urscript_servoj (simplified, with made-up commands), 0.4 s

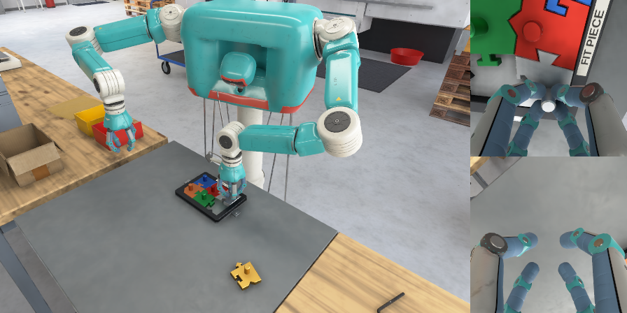R joints 53 67 -65 120 75 -83 -21, 373 -289 148, 0 -1 -100, 10 99 -1, 35, tips 0 -24 123, 24 0 123, 0 24 123, -24 0 123. L joints 59 28 -87 106 -121 77 -50, 315 74 32, -1 -1 -100, -80 -60 1, 12, tips 0 13 122, 13 0 123, 0 -12 122, -12 0 123. Torso joints 599. Base. Camera 976 395 680, -75 -35 -57, -43 90 0
right: servoj([0.9181, 1.1665, -1.1287, 2.0953, 1.3006, -1.4419, -0.3579])
right: rq_move(184)
right: set_thumb([0.000, -0.024, 0.123])
right: set_index([0.024, 0.000, 0.123])
right: set_middle([0.000, 0.024, 0.123])
right: set_ring([-0.024, 0.000, 0.123])
left: servoj([1.0328, 0.4868, -1.5267, 1.8466, -2.1103, 1.3442, -0.8778])
left: rq_move(231)
left: set_thumb([0.000, 0.013, 0.122])
left: set_index([0.013, 0.000, 0.123])
left: set_middle([0.000, -0.012, 0.122])
left: set_ring([-0.012, 0.000, 0.123])
set_torso([0.599])
set_base([0.000, 0.000, 0.0000])

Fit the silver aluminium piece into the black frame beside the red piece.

right: set_thumb([0.000, -0.025, 0.123])
right: set_index([0.025, 0.000, 0.122])
left: servoj([1.0457, 0.4944, -1.5167, 1.8651, -2.0954, 1.3572, -0.8721])
left: rq_move(205)
left: set_thumb([0.000, 0.019, 0.123])
left: set_index([0.020, 0.000, 0.123])
left: set_middle([0.000, -0.019, 0.123])
left: set_ring([-0.020, 0.000, 0.123])
set_base([0.000, 0.000, -0.0003])
